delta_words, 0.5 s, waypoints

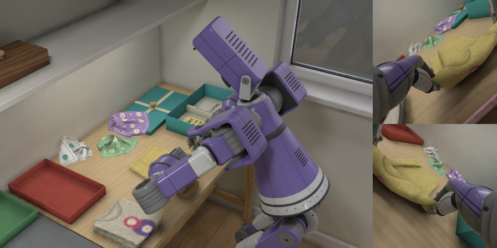R 29 1233 1648, -8 100 3, -93 -9 35, 0, tips 16 39 125, 22 53 126, 3 46 125, -12 47 121. L -108 1233 1433, -6 100 5, 72 8 -69, 0, tips 15 -37 125, 21 -53 126, 4 -50 126, -13 -47 121. Base. Camera 1281, 0 55 83, 100 0 0

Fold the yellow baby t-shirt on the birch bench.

R left 60 up 67 away 48 tipaway 2 tipleft 5t504537481i496477489m503491495 L left 60 up 67 away 48 tipaway 4 tipleft 4t505463482i498524489m500510494 B500500500
